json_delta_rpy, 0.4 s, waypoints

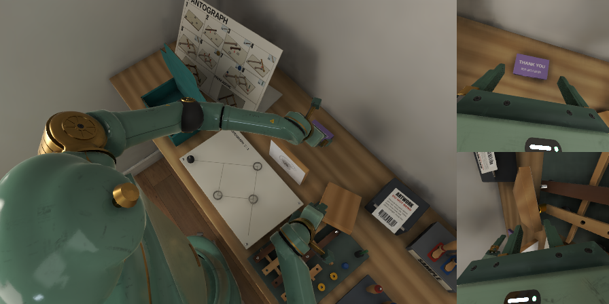R 506 -47 79, 69 19 -69, -60 -38 -70, 43. L 657 192 71, 61 13 -78, 21 -98 0, 108. Base. Camera 223 -139 955, 15 41 -90, 89 -46 -6

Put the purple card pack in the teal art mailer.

{"right": {"position": {"x": 10.3, "y": 2.9, "z": -11.0}, "rotation": {"roll": 0.1, "pitch": 0.0, "yaw": 0.1}}, "left": {"position": {"x": -0.1, "y": -0.2, "z": 0.2}}, "base": {"forward": 0.1, "left": -0.1, "turn_left": 0.0}}
